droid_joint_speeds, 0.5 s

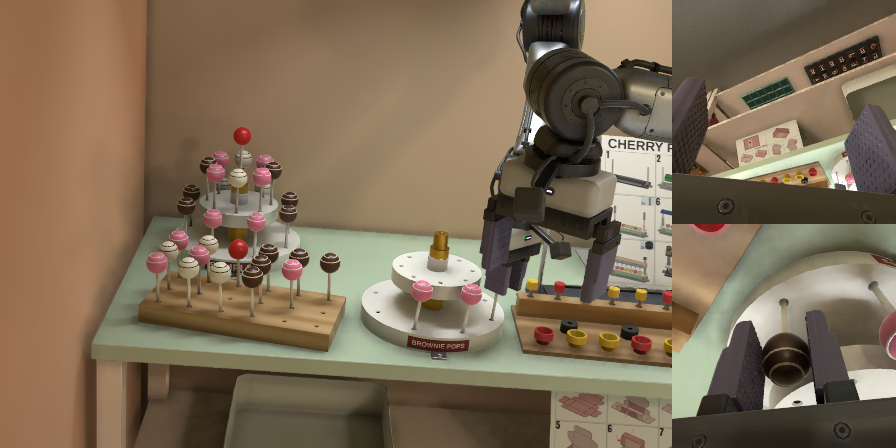R joints -48 8 -16 103 -11 -53 120, 26 -186 98, 5 -3 -100, 99 -13 6, 30. L joints 49 18 -58 80 49 -96 48, 561 100 366, 0 0 -100, 0 -100 0, 94. Torso joints 745. Base. Camera 1417 456 724, -77 -54 -34, -60 80 8

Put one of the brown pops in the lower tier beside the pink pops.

[0.00, 0.00, 0.00, 0.00, 0.00, 0.00, 0.00, 0.58, 0.00, 0.00, 0.00, 0.00, 0.00, 0.00, 0.00, 0.00, 0.000, 0.000, 0.000, 0.000]
